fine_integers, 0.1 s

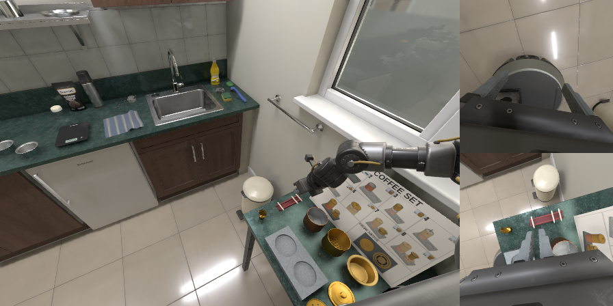R 507 -389 986, 37 7 -93, 18 -98 0, 12. L 14 312 523, 11 -2 -99, 97 -21 11, 110. Base. Camera 132 -18 1622, 71 -16 -69, -22 -98 0
50743,-38913,98649,-30336,-2792,-5895,1206,1371,31185,52288,23771,19145,1068,11000,0,0,0

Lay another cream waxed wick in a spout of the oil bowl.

50641,-38957,98715,-30332,-2788,-5918,1153,1375,31184,52281,23767,19141,1080,11000,742,16,444
